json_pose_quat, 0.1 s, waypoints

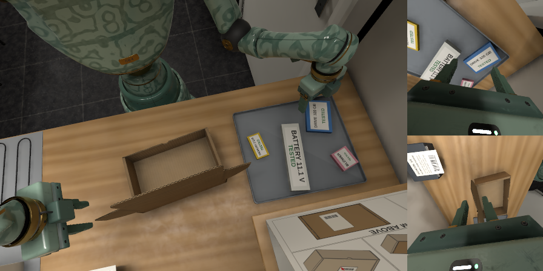R 574 -167 1069, -1 18 -98, -100 2 1, 33. L 463 467 907, 16 7 -99, -23 97 4, 77. Base. Camera 681 84 1578, -33 6 -94, 35 94 -6
{"right": {"position": [0.574, -0.167, 1.069], "rotation": [0.060, -0.696, 0.712, 0.069], "gripper": 0.033}, "left": {"position": [0.463, 0.467, 0.907], "rotation": [0.082, -0.114, 0.990, 0.027], "gripper": 0.077}, "base": [0.000, 0.000, 0.000]}

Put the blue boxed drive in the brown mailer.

{"right": {"position": [0.574, -0.167, 1.068], "rotation": [0.061, -0.698, 0.710, 0.069]}, "left": {"position": [0.466, 0.473, 0.907], "rotation": [0.081, -0.071, 0.994, 0.022], "gripper": 0.082}, "base": [0.000, 0.000, -0.001]}
